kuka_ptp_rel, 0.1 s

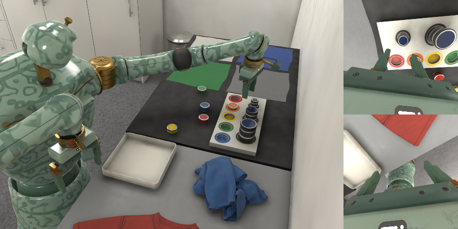R joints 141 35 -87 119 -100 117 -133, 452 -112 912, 0 0 -100, 0 -100 0, 110. L joints 110 59 -53 51 125 -149 46, 601 595 855, 1 2 -100, 0 -100 -2, 51. Torso joints 82. Base. Camera 994 -426 1553, -48 63 -61, 80 60 0

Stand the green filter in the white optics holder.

R: PTP_REL {A1 -0.03, A2 0.00, A3 -0.05, A4 -0.06, A5 -0.03, A6 -0.02, A7 -0.06}
L: PTP_REL {A1 -1.22, A2 4.72, A3 -1.00, A4 6.69, A5 3.55, A6 0.62, A7 2.40}
L: GRIP(52.0)
